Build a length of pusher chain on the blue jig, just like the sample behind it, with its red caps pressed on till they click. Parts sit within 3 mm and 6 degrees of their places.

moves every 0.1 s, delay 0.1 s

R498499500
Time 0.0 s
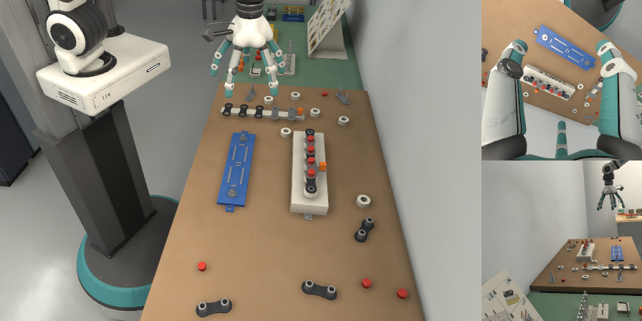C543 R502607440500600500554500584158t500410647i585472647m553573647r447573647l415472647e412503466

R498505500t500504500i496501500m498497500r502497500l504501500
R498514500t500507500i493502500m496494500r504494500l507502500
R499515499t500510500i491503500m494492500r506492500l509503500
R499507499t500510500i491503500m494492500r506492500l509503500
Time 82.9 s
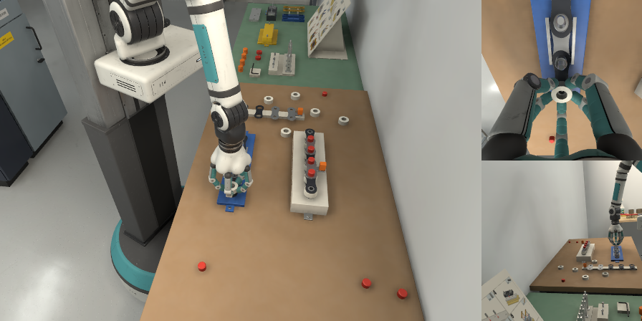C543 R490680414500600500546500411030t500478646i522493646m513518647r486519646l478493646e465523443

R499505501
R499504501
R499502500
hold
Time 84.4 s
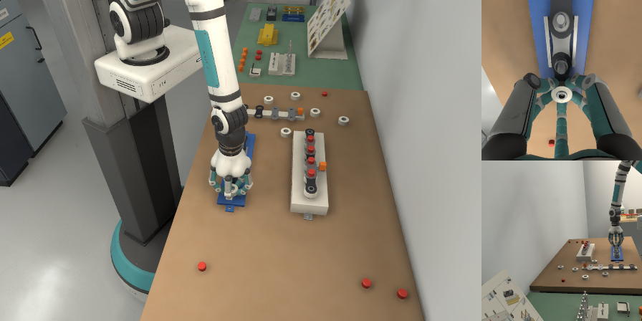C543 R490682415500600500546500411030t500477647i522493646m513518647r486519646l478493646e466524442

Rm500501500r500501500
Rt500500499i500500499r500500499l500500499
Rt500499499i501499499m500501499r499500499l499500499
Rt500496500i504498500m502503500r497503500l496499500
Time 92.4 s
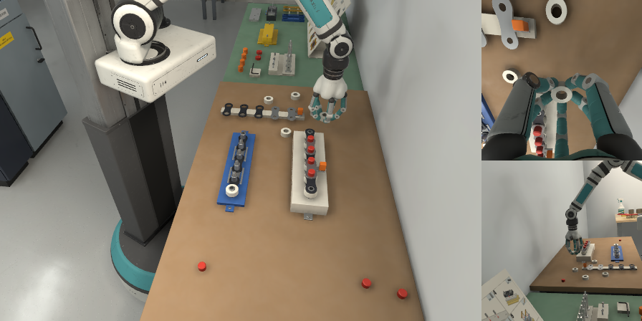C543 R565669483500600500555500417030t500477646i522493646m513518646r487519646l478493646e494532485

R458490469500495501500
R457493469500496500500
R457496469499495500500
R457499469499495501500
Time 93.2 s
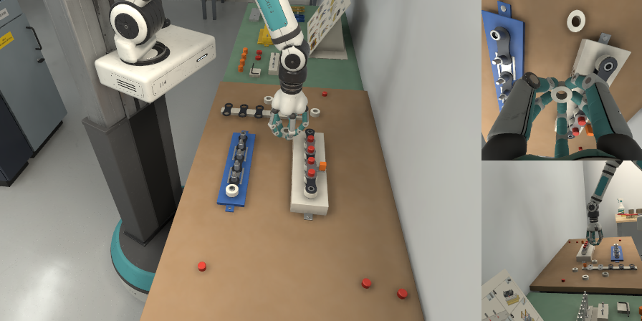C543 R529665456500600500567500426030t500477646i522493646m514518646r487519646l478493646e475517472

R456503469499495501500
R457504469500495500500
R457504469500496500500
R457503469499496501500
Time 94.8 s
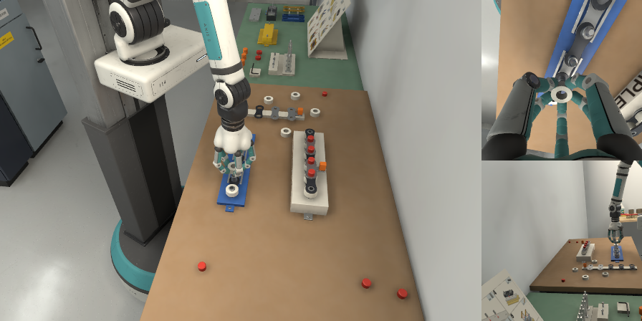C543 R491673427500600500578500437030t500477646i522493646m514518646r487519646l478493646e463516453

R499505500
R499505500
R499505500
R499505500
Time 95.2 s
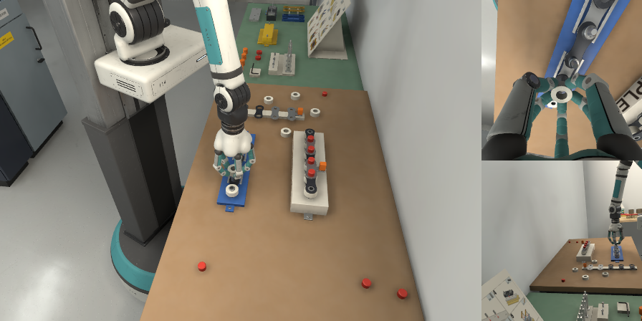C543 R491676427500600500578500437030t500477646i522493646m514518646r487519646l478493646e465518451

R499504500
R499504500
R499505500
R499505500
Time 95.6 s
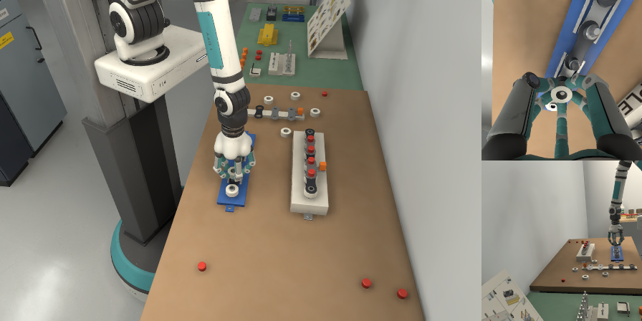C543 R491677427500600500578500437030t500477646i522493646m514518646r487519646l478493646e466519450

R499505500
R499505501
R499505501
R499505500
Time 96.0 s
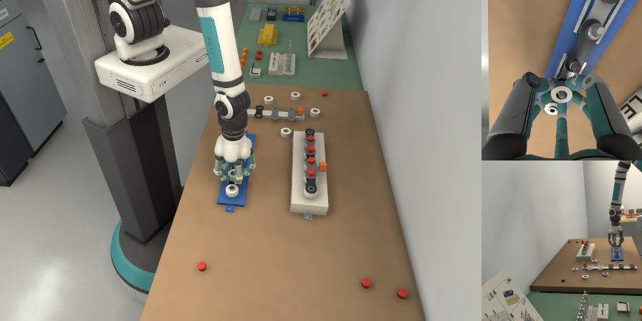C543 R491680427500600500578500437030t500477646i522493646m514518646r487519646l478493646e468521448

R498505500
R498503500
hold
Ri481504490m487485490r510485491
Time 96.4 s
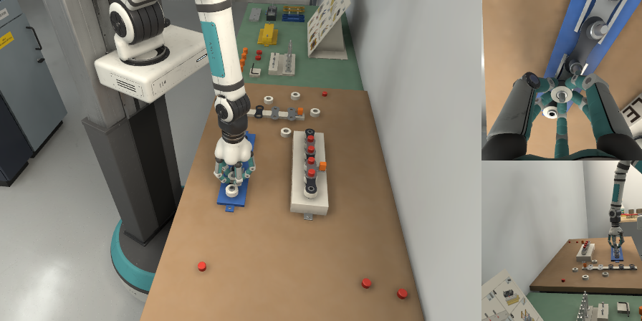C543 R491682427500600500578500437030t500477646i522493646m514518646r487519646l478493646e469522447

hold
Rt500512494i483503491m488486491r509486492l516506492
Rt500506498i492501497m495493497r504494497l507503497
Rt500499500i501500500m501500500r501500500l501500500
Rr500501500l499500500
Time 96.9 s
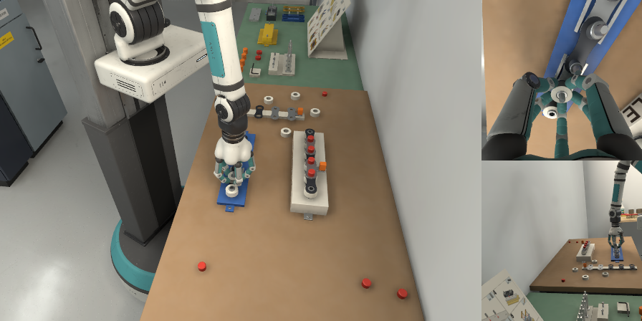C543 R491682427500600500578500437031t500476646i522493646m514519647r487519646l478493647e469522447

Rm500500499
Rt500499499i500499499m500500499r499501499l499500499
Rt500498500i501498500m500501500r498501500l498499500
Rt500497500i503497500m501502500r497503500l497499500
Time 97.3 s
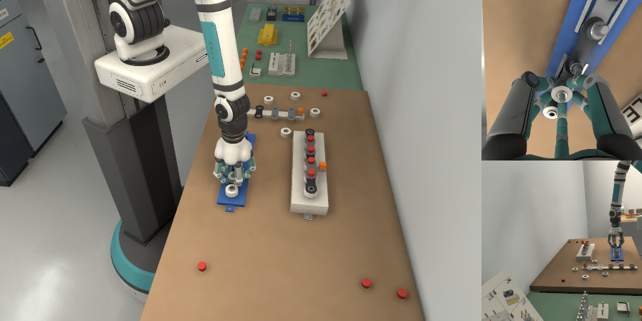C543 R491682427500600500578500437034t500475646i524494646m515520647r487520646l477492646e469522448

Rt500498500i503497500m502503500
Ri503497500m501502500r496503501
R499499500i503497500m500501500
R499490501i503496501
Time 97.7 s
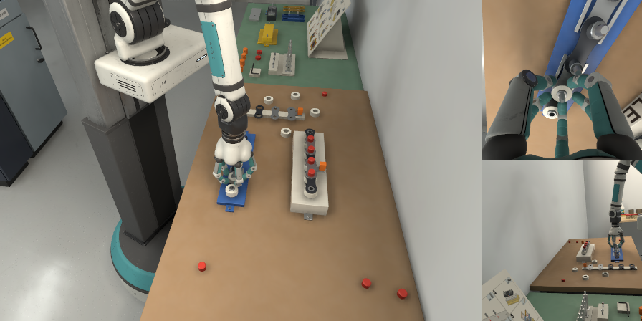C543 R491682427500600500578500437038t500472646i525494645m516522647r486522645l474492646e469522448

R499478501i503496501r495503501
R501473503t500497500i505495501m502503500r497503500l497499500
R505475506i503499501r499502500
R514483516500499500500m502503500l497499500
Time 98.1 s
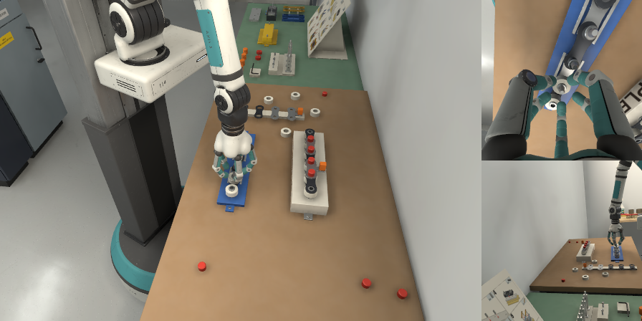C543 R492673428500600500578500437044t500471646i529489646m517523647r481525646l473491646e463515454

R523492527i500501500
R530498535500498500500
R533499538
R533500539t500499501
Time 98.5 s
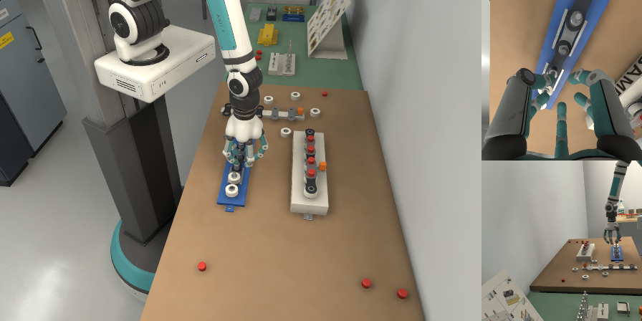C543 R502670440499600499579500439046t500469646i530490646m518525647r482525646l470490647e468515463

R533501539501499499500
R533501540501498499500
R533501540
R533501539501498500500
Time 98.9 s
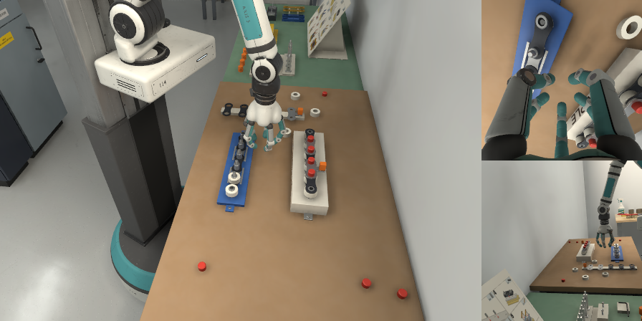C543 R515671456499600499580500440047t500468647i530490646m518526647r482525646l470490647e474516471

R534501539
R534502539501499499500
R533502539500498499500
R533501539
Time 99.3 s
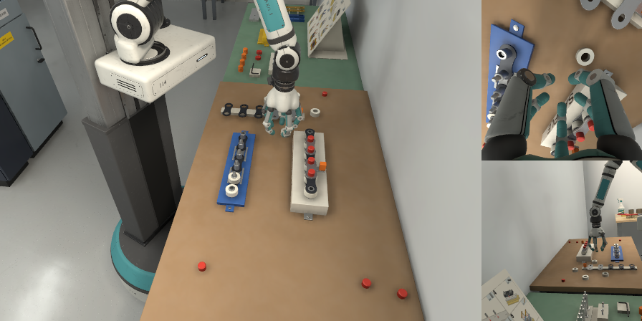C543 R530672473499600500581500442047t500468647i530490646m518526647r482525646l470490647e481520480

R533501539501499499500
R533501538501499499500
R533501538501498500500
R533501539
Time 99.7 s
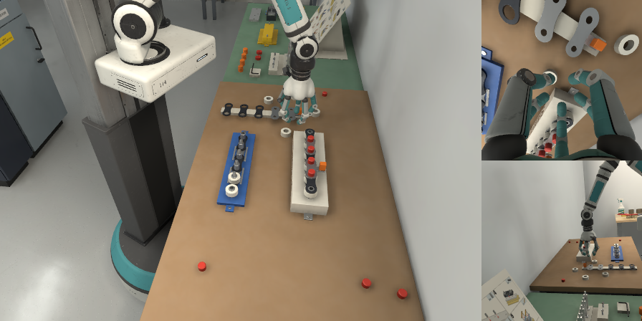C543 R545673491500600499582500443047t500468647i530490646m518526647r482525646l470490647e488525489

R532501539501499499500
R530501537500499499500
R528503534500498499500
R522505526
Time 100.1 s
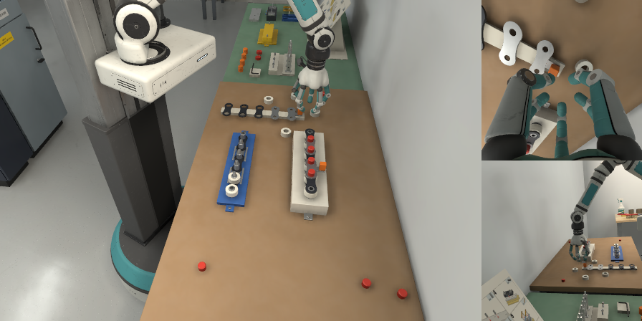C543 R559674508499600499584500445047t500468647i530490646m518526647r482525646l470490647e494533498

R514507517
R506505508
R501501502
R499499500
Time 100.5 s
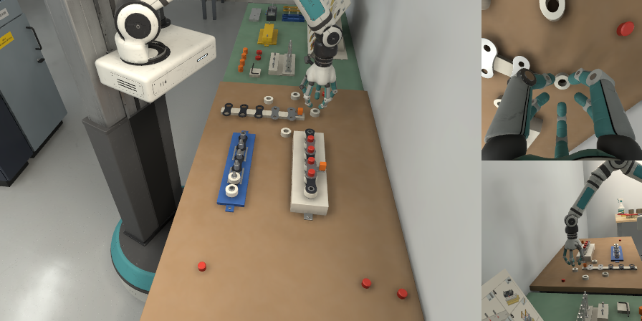C543 R567677517500600499584500446047t500468647i530490646m518526647r482525646l470490647e498539502

hold
hold
R499508499
R500520498501500500500
R500525498
